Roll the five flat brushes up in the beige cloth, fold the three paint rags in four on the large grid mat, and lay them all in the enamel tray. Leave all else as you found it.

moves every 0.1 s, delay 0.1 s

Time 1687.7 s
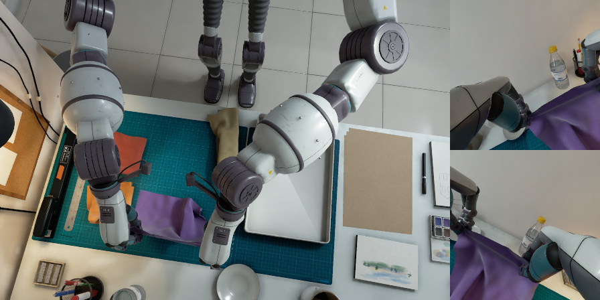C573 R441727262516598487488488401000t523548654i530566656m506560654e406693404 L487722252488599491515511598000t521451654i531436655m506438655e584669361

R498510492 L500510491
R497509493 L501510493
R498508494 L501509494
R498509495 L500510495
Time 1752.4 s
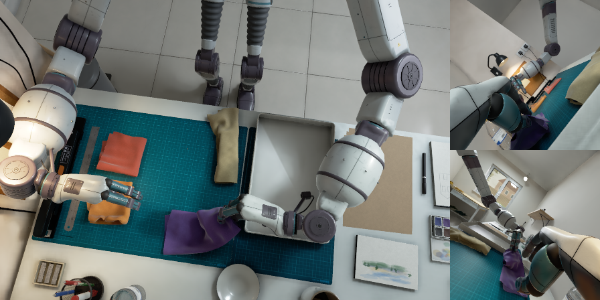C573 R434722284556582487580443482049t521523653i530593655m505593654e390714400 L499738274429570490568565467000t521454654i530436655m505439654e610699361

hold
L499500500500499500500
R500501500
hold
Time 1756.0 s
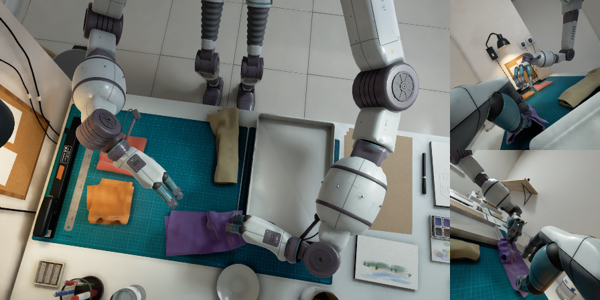C573 R461735289535587466562451439043t521527653i530590654m505591654e399733427 L506740269449584521580554476000t521454654i530436655m505439654e597686346

R522519470501498501500t500502500i500496500m500495500
R521518470501498502500
R517516477t500503500m501500500
R511513484t501508498i500496499m500499499
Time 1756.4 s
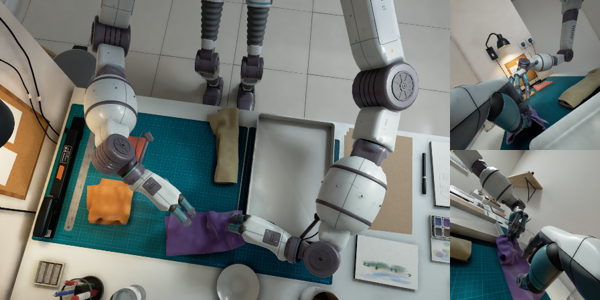C573 R470742277534589469565454440035t521531653i530586654m506586654e407732415 L506740269449584521580554476000t521454654i530436655m505439654e597686346

R507512489t500501500i500499500m500498500
R506511489t500501500i500499500m500498500
R507513489t499496501i500501501m500500501
R507513490t500499501i500499501m500498501
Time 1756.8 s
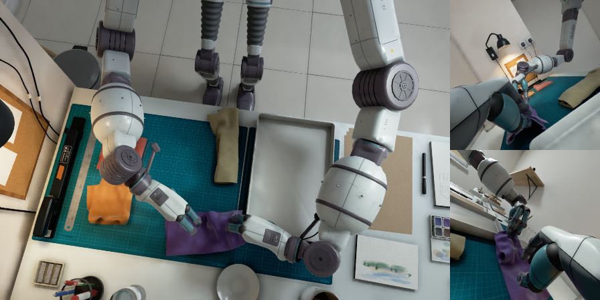C573 R473747272534589469565454440030t522534653i530584654m506585654e411732410 L506740269449584521580554476000t521454654i530436655m505439654e597686346

R505510493t500504500i500498500m500498500
R501507497t500500501i500499500m500499500
R499506500t500499500m500499500
R499505500
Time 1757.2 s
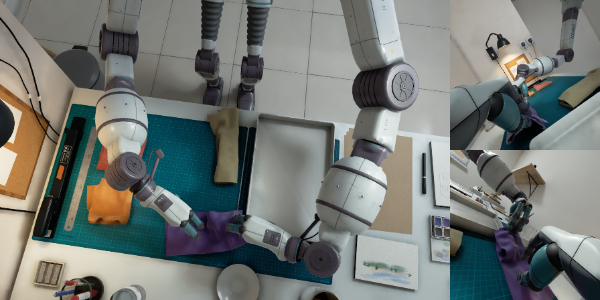C573 R475751269534589469565454440028t522534653i530583655m506584655e414732408 L506740269449584521580555476000t521454654i530436655m505439654e597686346

R497503500
R495502500
R493502500
R493501500t499497501
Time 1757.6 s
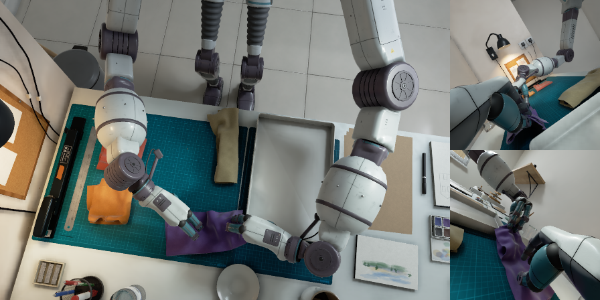C573 R474752270534589468565454440027t522535653i530583655m506583655e414732408 L506740269449584521580555476000t521454654i530436655m505439654e597686346

R493501500
R493501500t498496501
R493501500t498495501
R493501500
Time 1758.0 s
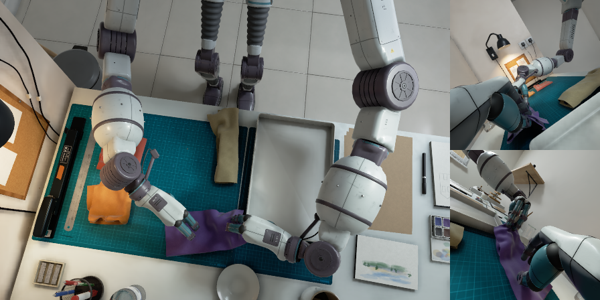C573 R471752270534589468565454440027t522535653i530583655m506583655e413732409 L506740269449584521580555476000t521454654i530436655m505439654e597686346

Rt498494501
hold
Rt498493501
hold
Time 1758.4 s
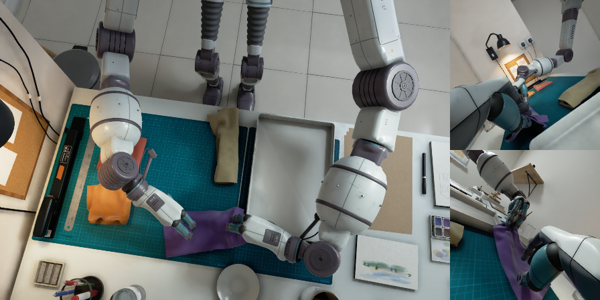C573 R470752270534589468565453440028t522535653i530583655m506583655e412731409 L506740269449584521580555476000t521454654i530436655m505439654e597686346

Rt498493500
Rt498493500
hold
Rt498493501
hold
